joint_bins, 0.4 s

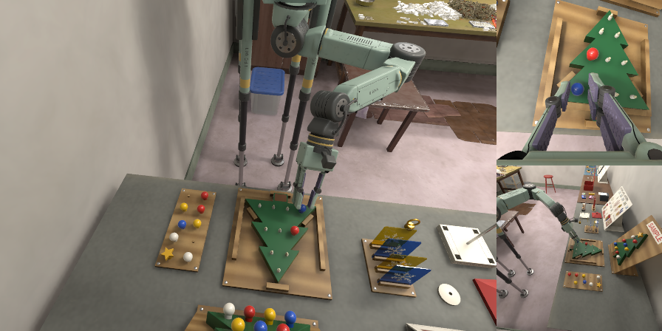R joints -66 90 90 124 113 64 -63, 758 -20 834, 53 -19 -83, -7 -98 18, 27. Torso joints 619. Camera 1128 -213 1392, -66 7 -74, 6 100 4

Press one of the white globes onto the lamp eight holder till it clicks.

171 137 117 107 122 140 113 58 128
